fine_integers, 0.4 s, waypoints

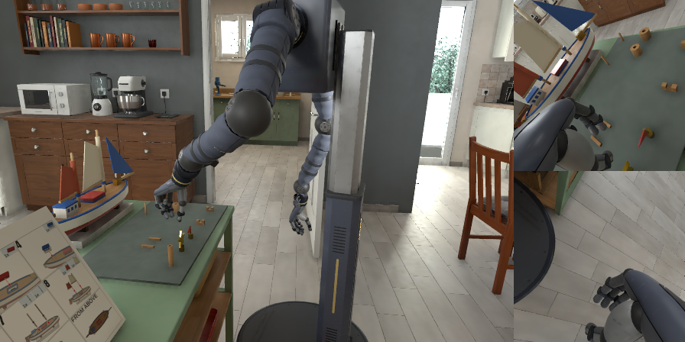R 88 -339 577, -56 -15 -81, 83 -6 -56, 31, tips 15 24 124, 21 70 125, 4 70 125, -12 70 122, -28 73 110. L 360 299 858, -2 5 -100, -96 29 3, 30, tips 15 -26 125, 24 -70 125, 6 -72 125, -10 -40 66, -21 -39 60. Base. Camera -230 1140 1286, 34 -90 -27, -93 -36 1
8807,-33918,57656,-19442,-19257,7648,3075,1507,2397,12397,2093,6958,12508,406,6986,12481,-1244,7040,12170,-2774,7267,10957,35986,29894,85843,-18616,25110,716,3032,1483,-2580,12455,2388,-7029,12550,597,-7197,12527,-988,-4042,6648,-2146,-3864,5998,0,0,0

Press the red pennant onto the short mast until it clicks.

8807,-33918,57652,-19441,-19255,7650,3114,1517,2370,12403,2090,6974,12511,408,7001,12486,-1246,7120,12167,-2749,7274,10960,34260,24154,82678,-15505,27300,8,2044,1484,-2793,12457,2388,-6510,12500,597,-6594,12479,-988,-4042,6548,-2129,-3861,5983,-1,0,-2
